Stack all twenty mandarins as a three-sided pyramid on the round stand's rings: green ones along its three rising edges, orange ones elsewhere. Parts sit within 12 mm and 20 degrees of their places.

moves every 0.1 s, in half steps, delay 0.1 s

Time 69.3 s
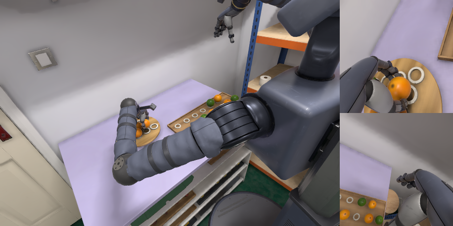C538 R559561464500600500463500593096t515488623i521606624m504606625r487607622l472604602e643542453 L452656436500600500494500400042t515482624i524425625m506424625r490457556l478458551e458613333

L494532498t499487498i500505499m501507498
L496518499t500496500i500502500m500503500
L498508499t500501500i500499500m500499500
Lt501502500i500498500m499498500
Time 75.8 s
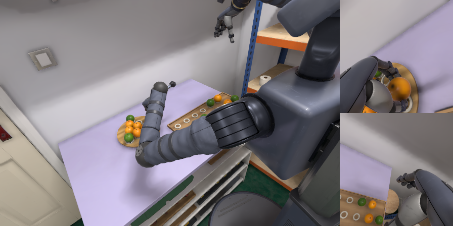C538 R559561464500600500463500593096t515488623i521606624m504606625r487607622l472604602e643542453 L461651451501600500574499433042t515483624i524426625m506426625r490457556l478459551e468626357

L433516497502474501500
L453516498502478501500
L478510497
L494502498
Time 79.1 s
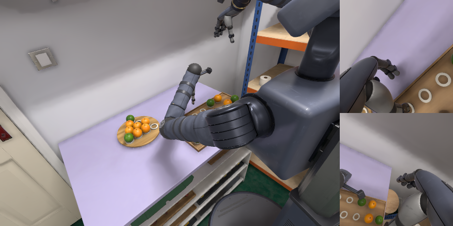C538 R559561464500600500463500593096t515488623i521606624m504606625r487607622l472604602e643542453 L522645468503598480541481411060t515491624i523416626m507416626r490460566l479461560e494625394

L609498531493524496500e528444556
L609502531493524496500e532438557
L609502531493524496500e547446552
L609506531493524496500e568466547
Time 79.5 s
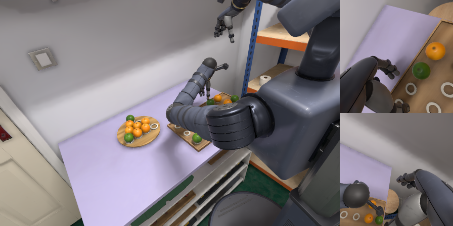C538 R559561464500600500463500593096t515488623i521606624m504606625r487607622l472604602e643542453 L546645475501597474524475406060t515491624i523416626m507416626r490460566l479461560e502613406

L609508531493524493500e574468541
L601512528493524493500e566456538
L589514525493524496500e559448534
L566520519495520497500e548458525
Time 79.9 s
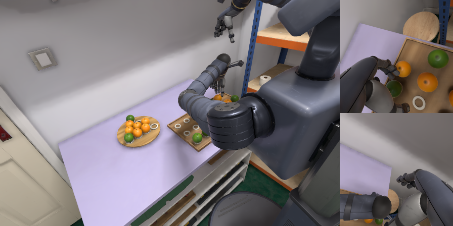C538 R559561464500600500463500593096t515488623i521606624m504606625r487607622l472604602e643542453 L568647481499595468506468405060t515491624i523416626m507416626r490460566l479461560e517604415

L544520512496516495500e533472515
L520514506499510497500
hold
hold
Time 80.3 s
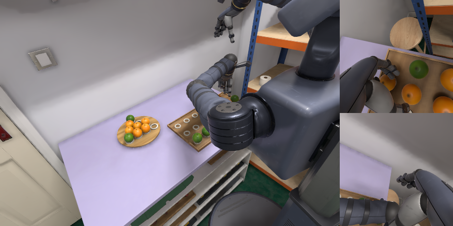C538 R559561464500600500463500593096t515488623i521606624m504606625r487607622l472604602e643542453 L576650483498594466496466406060t515491624i523416626m507416626r490460566l479461560e522600416

hold
hold
hold
L500526488498500499500t500499500e488502497
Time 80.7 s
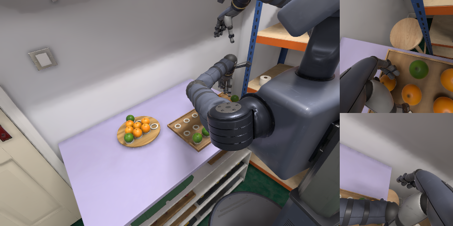C538 R559561464500600500463500593096t515488623i521606624m504606625r487607622l472604602e643542453 L576651483498594466496466406060t515491624i523416626m507416626r490460566l479461560e522600416

L499552476m500501500e479504496
L498558475t500494500i500502500m500503499r500500499l500500499e479516491
L499548480t500497500i500503500m500504500r500501500l501500500e487520491
L499530487t500489500i500511500m500511500r500501500
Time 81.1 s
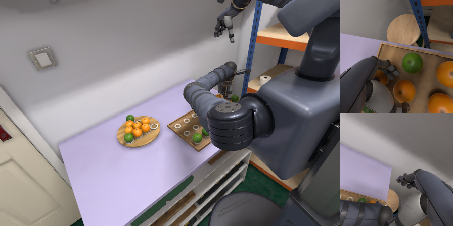C538 R559561464500600500463500593096t515488623i521606624m504606625r487607622l472604602e643542453 L576661478498594466495465406055t515487624i523417626m507418625r490460566l479461559e518603415

L500514493t500489500i500512500m500512500r500500501
Lt500489500i500511500m500507500
Lt500496499i500499499m500500499r500499499
L501500498t501489498i499501499m500502498r500500497l500500498
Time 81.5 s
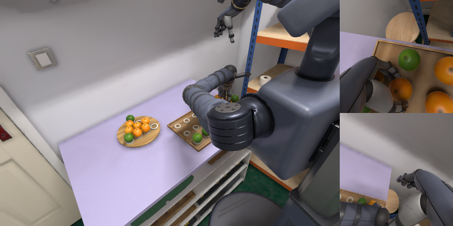C538 R559561464500600500463500593096t515488623i521606624m504606625r487607622l472604602e643542453 L576663478498594466495466406044t515484625i524425626m507425626r490460566l479461560e518604415

L502496501t501484497i499504499m500505498l500500497
L501482506i499506499m500507498r500500497l501500497
L496462507t501483497i499510499m499510498r500500497l501500497
L476446501500502500500m499511498r500500497e472462503
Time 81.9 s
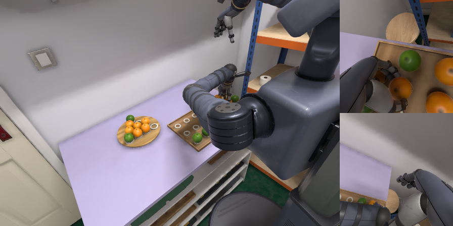C538 R559561464500600500463500593096t515488623i521606624m504606625r487607622l472604602e643542453 L576659478498594465495465406043t515481624i523423625m506424625r490460562l480461556e517602415

L451436494500506500500r500500497l500500498e446450498
L424442488500506500500m500509498r500500497l500500498e425458487
L404452485500506500500e414472475
L392462482498508499500r500499497l500499498e410482465
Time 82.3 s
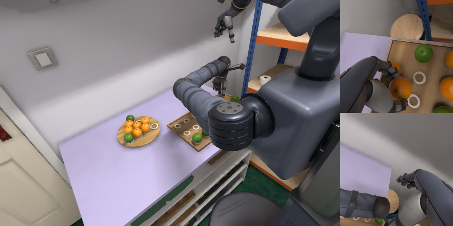C538 R559561464500600500463500593096t515488623i521606624m504606625r487607622l472604602e643542453 L561648476497594466492466406042t515482624i523425625m506425625r491460559l479461554e503593413

L391470481498508499500e415494459
L391478481500508500500e423500457
L389484483500508500500r499499499l500499499
L388488482498508499500
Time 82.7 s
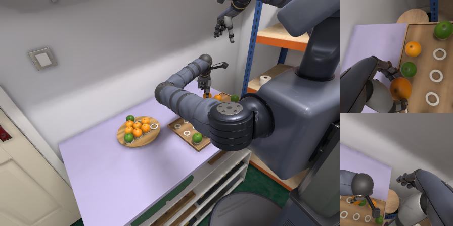C538 R559561464500600500463500593096t515488623i521606624m504606625r487607622l472604602e643542453 L537642473495594467486466407042t515482624i523425625m506425625r490459557l479460552e485593403

L388492482498508499500
L388492482499508502500r500499499l500499499
L388494482499506502500
L388498482500506500500
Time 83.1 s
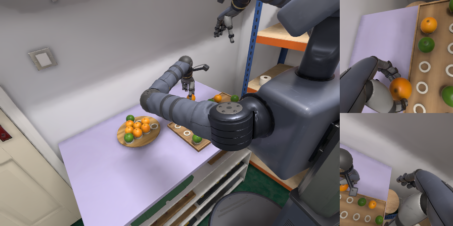C538 R559561464500600500463500593096t515488623i521606624m504606625r487607622l472604602e643542453 L513641469493594466481466408042t515482624i523425625m506425625r490458556l478459551e473592392

L388500482500508500500e457494448
L388502482500508500500e465494455
L388502482500508500500e470494459
L389506480500508500500
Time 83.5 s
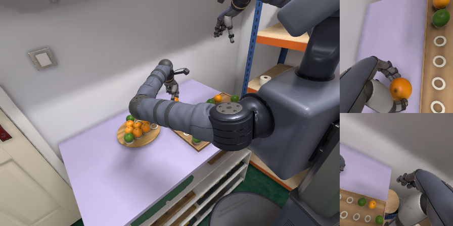C538 R559561464500600500463500593096t515488623i521606624m504606625r487607622l472604602e643542453 L489641465492594467475466409042t515482624i523425625m506425625r490458556l478459551e465592382

L389506480499508502500
L389510480499506502500
L389514483500506500500
L389518483500508500500
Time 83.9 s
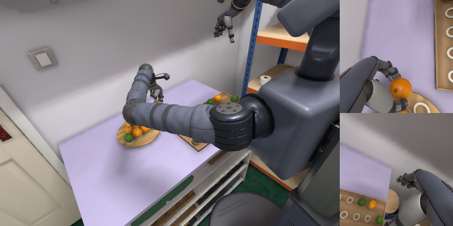C538 R559561464500600500463500593096t515488623i521606624m504606625r487607622l472604602e643542453 L465644461490594467471465411042t515482624i523425625m506425625r490458556l478459551e462592377

L392520482500508500500
L399524482502508501500
L413530484501508503500
L438534488499506502500
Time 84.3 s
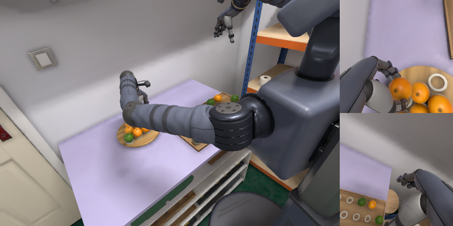C538 R559561464500600500463500593096t515488623i521606624m504606625r487607622l472604602e643542453 L445648457488594468466466412042t515482624i523425625m506425625r490458556l478459551e462593377

L463532495500506500500
L484520499
Lt500483496r500499500
hold
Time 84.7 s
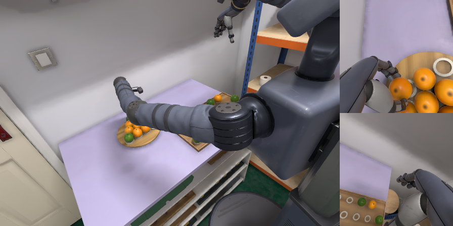C538 R559561464500600500463500593096t515488623i521606624m504606625r487607622l472604602e643542453 L438654456487594468463466414042t515482624i523425625m506425625r490458556l478459551e465595381

hold
L498516496501500503500e496500495
L496534495
L496536495
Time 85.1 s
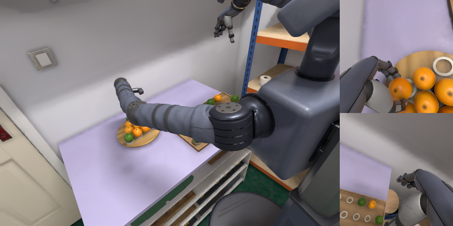C538 R559561464500600500463500593096t515488623i521606624m504606625r487607622l472604602e643542453 L437656456486594468463465414042t515482624i523425625m506425625r490457556l478459551e465595380

L498530496t500487498i500506499m500506499
L501520496t500496500i500502500m500502500
L501510498t500501500i500499500m500499500
Lt500502500i500498500m500498500
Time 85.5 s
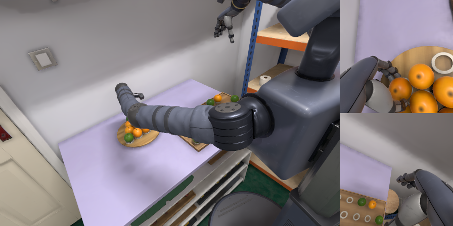C538 R559561464500600500463500593096t515488623i521606624m504606625r487607622l472604602e643542453 L437662455486594468463466414044t515483624i523424626m506424626r490457556l478459551e465598380

Lt500503500i500496500m500497500
L500496500t500503500i500496500m500496500
L502490501t500504500i500496500m500496500r500501502l500500503
L505478503t500503500i500498500r500502506l500501503
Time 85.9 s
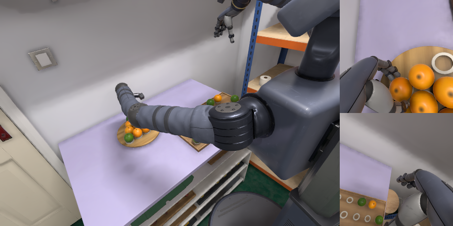C538 R559561464500600500463500593096t515488623i521606624m504606625r487607622l472604602e643542453 L437661455486594468463466414052t515486624i523419626m506420626r490457556l478459551e465597380

L514466504t500503500i500497500m500497500r500501505l501502506
L540464500503500499500t500504500i500496500m500496500r500501503l500501504
L571468494507498497500i500497500r500500502l500500503
L594476488508498495500r500500502l500500502
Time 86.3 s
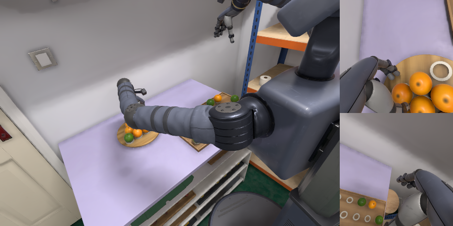C538 R559561464500600500463500593096t515488623i521606624m504606625r487607622l472604602e643542453 L446654455487595471464468413060t515491624i524416626m506416626r490459562l478460557e461596374

L607480486510498495500r500500502e475498443
L613486488510498495500r500500502
L614490486510496495500r500500502l500500501
L614494486509496494500
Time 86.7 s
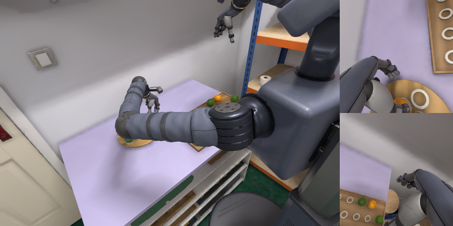C538 R559561464500600500463500593096t515488623i521606624m504606625r487607622l472604602e643542453 L469651453490597478465476410061t515491624i524416626m506415626r490459564l478460558e457596364

L613494488509498494500r500500502
L613496488510498495500r500501501l501501501
L614498486510498495500e502506501
L614500486510498495500
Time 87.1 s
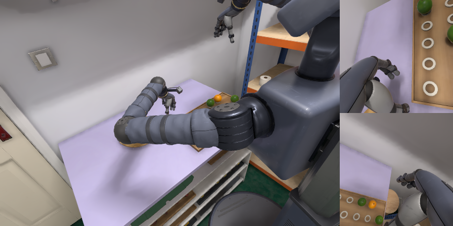C538 R559561464500600500463500593096t515488623i521606624m504606625r487607622l472604602e643542453 L494650450493599485466484408061t515491624i524416626m506415626r490460566l479461560e457598362

L613500488510496495500
L613504488510496495500
L611506487509498497500
L604508487509498497500
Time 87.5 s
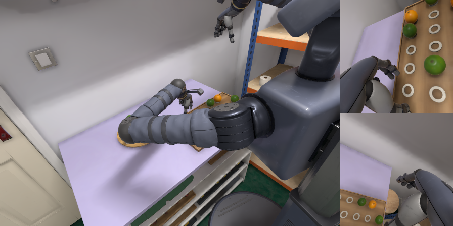C538 R559561464500600500463500593096t515488623i521606624m504606625r487607622l472604602e643542453 L518651448496600493467492406061t515491624i524416626m506415626r490460566l479461560e460603367

L595508490510498495500
L573512491508498495500
L550514492507498497500e515520514
L527510496e507510507
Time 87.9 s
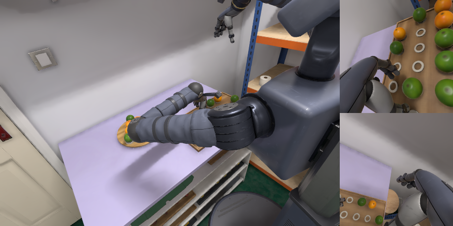C538 R559561464500600500463500593096t515488623i521606624m504606625r487607622l472604602e643542453 L533653446499600498468498405061t515491624i524416626m506415626r490460566l479461560e464608371

Le501500503
L500500500501500498500
hold
hold
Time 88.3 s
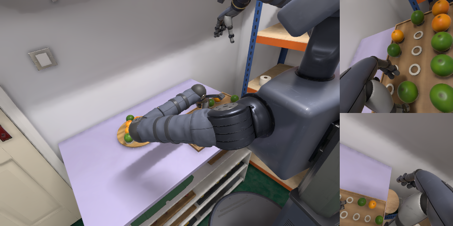C538 R559561464500600500463500593096t515488623i521606624m504606625r487607622l472604602e643542453 L535654446500600500469500405061t515491624i524416626m506415626r490460566l479461560e464609372

L500520500t500499500m500501500
L500542500
L500548500t501494500i500502500m500503500l500500499
L499540502t500497500i500503500m500503500l500499500
